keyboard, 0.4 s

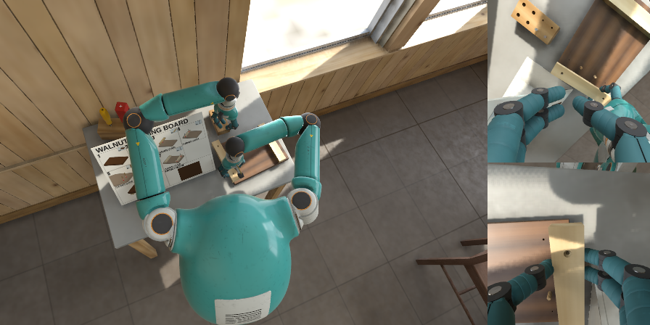R 69 1281 486, 0 100 0, -88 0 -48, 27, tips 0 -23 145, 12 22 147, -12 22 147. L 31 1092 598, 0 100 0, 85 0 -53, 8, tips 0 13 145, 12 -12 147, -12 -12 147. Base. Camera 1359, 9 92 38, 100 -9 0

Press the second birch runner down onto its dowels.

R> x15 L> d4 f57 w16 e16
